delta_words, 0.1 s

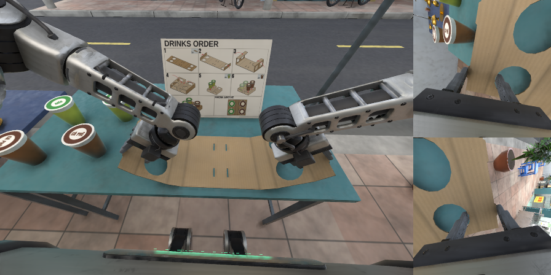R 297 355 197, 74 67 -3, 67 -74 -3, 63. L -201 355 216, -74 67 3, 67 74 -2, 63. Base. Head 2 52. Camera 461, 0 79 62, 100 0 0

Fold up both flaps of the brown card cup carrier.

R right 8 down 16 tipright 1 close 6 L left 8 down 16 tipleft 1 close 6 B500500500
